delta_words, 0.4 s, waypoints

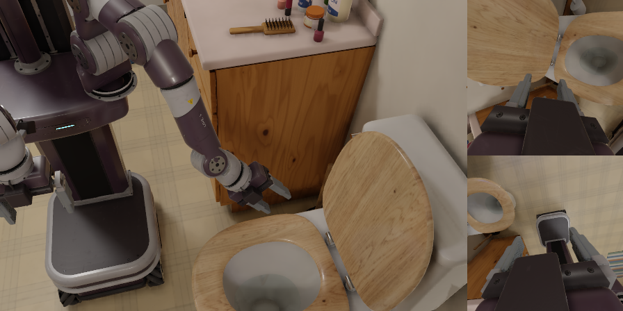R -357 657 410, 0 100 0, -97 0 -24, 94. L 105 829 546, 68 73 3, -71 67 -22, 54. Camera 1604, 0 77 64, 100 -1 0

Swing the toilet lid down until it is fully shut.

R right 0 tipaway 0 L right 115 up 82 away 27 tipnear 2 ccw 2
